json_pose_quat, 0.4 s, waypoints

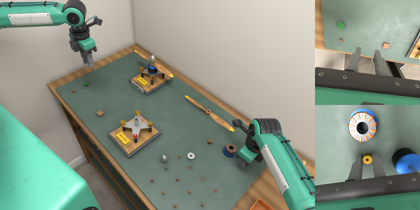R 619 -334 24, 0 0 -100, 98 -18 0, 21. L 520 357 216, 0 0 -100, -15 -99 0, 29. Base. Camera 109 -305 769, 54 40 -74, 61 -79 1
{"right": {"position": [0.619, -0.334, 0.024], "rotation": [0.001, -0.769, -0.639, -0.001], "gripper": 0.021}, "left": {"position": [0.520, 0.357, 0.216], "rotation": [0.001, -0.997, 0.078, -0.001], "gripper": 0.029}, "base": [0.000, 0.000, 0.000]}

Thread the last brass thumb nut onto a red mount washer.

{"right": {"position": [0.619, -0.334, 0.030], "rotation": [0.001, -0.749, -0.662, 0.000], "gripper": 0.000}, "left": {"position": [0.521, 0.357, 0.217]}}
